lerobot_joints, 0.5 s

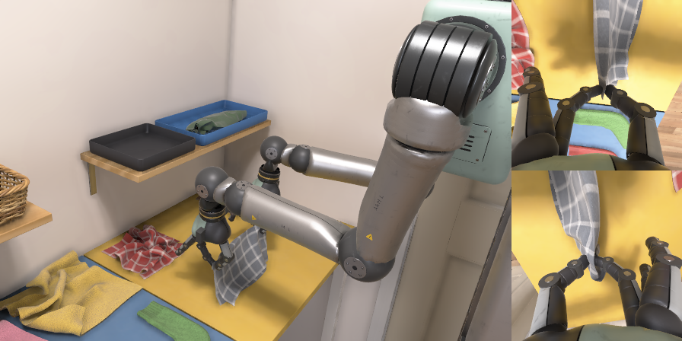R joints 7 -6 -13 89 -3 -92 21, 508 -76 901, 7 10 -99, 100 -7 6, 0, tips 0 -19 144, 23 78 145, 0 -2 144, -23 78 145. L joints 4 -8 -3 93 4 -93 1, 506 138 900, 7 -14 -99, -100 -3 -6, 0, tips 0 21 144, 23 -87 141, 0 3 144, -23 -88 141. Torso joints 941. Base. Camera -24 854 1549, 47 -79 -41, -84 -54 8
{"right_j1.pos": 6.7, "right_j2.pos": -6.3, "right_j3.pos": -13.5, "right_j4.pos": 89.3, "right_j5.pos": -3.2, "right_j6.pos": -92.0, "right_j7.pos": 20.7, "right_grip.pos": 0, "right_thumb_x.pos": 0.0, "right_thumb_y.pos": -19.1, "right_thumb_z.pos": 144.1, "right_index_x.pos": 23.0, "right_index_y.pos": 77.5, "right_index_z.pos": 145.0, "right_middle_x.pos": 0.0, "right_middle_y.pos": -2.1, "right_middle_z.pos": 144.2, "right_ring_x.pos": -23.0, "right_ring_y.pos": 77.5, "right_ring_z.pos": 145.4, "left_j1.pos": 4.4, "left_j2.pos": -7.9, "left_j3.pos": -3.1, "left_j4.pos": 92.7, "left_j5.pos": 4.2, "left_j6.pos": -93.1, "left_j7.pos": 0.7, "left_grip.pos": 0, "left_thumb_x.pos": 0.0, "left_thumb_y.pos": 20.5, "left_thumb_z.pos": 143.9, "left_index_x.pos": 23.0, "left_index_y.pos": -87.3, "left_index_z.pos": 141.1, "left_middle_x.pos": 0.0, "left_middle_y.pos": 2.5, "left_middle_z.pos": 143.6, "left_ring_x.pos": -23.0, "left_ring_y.pos": -87.7, "left_ring_z.pos": 140.9, "t1.pos": 941.3, "forward.pos": 0.0, "left.pos": 0.0, "turn_left.pos": 0.0}

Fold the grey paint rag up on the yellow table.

{"right_j1.pos": 10.2, "right_j2.pos": -5.2, "right_j3.pos": -14.5, "right_j4.pos": 79.4, "right_j5.pos": -2.4, "right_j6.pos": -80.7, "right_j7.pos": 21.2, "right_grip.pos": 0, "right_thumb_x.pos": 0.0, "right_thumb_y.pos": 0.0, "right_thumb_z.pos": 135.5, "right_index_x.pos": 23.0, "right_index_y.pos": 78.0, "right_index_z.pos": 145.3, "right_middle_x.pos": 0.0, "right_middle_y.pos": -26.4, "right_middle_z.pos": 126.9, "right_ring_x.pos": -23.0, "right_ring_y.pos": 77.2, "right_ring_z.pos": 145.6, "left_j1.pos": 7.5, "left_j2.pos": -8.4, "left_j3.pos": -1.4, "left_j4.pos": 83.0, "left_j5.pos": 3.6, "left_j6.pos": -81.5, "left_j7.pos": 0.0, "left_grip.pos": 0, "left_thumb_x.pos": 0.0, "left_thumb_y.pos": 2.6, "left_thumb_z.pos": 136.5, "left_index_x.pos": 23.0, "left_index_y.pos": -89.6, "left_index_z.pos": 140.2, "left_middle_x.pos": 0.0, "left_middle_y.pos": 26.1, "left_middle_z.pos": 127.5, "left_ring_x.pos": -23.0, "left_ring_y.pos": -89.0, "left_ring_z.pos": 140.3, "t1.pos": 941.3, "forward.pos": 0.1, "left.pos": 0.1, "turn_left.pos": 0.0}
